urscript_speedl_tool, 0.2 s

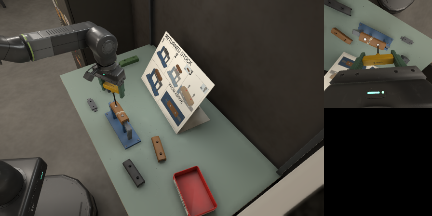R -180 629 588, 0 100 0, -89 0 46, 75. Base. Camera 865, 2 78 63, 100 -2 0

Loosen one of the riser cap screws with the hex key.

speedl(in_tool([-0.002, 0.001, 0.010, 0.00, 0.00, 0.00]), a=5)
rq_move(103)
set_base([0.000, 0.000, 0.00])
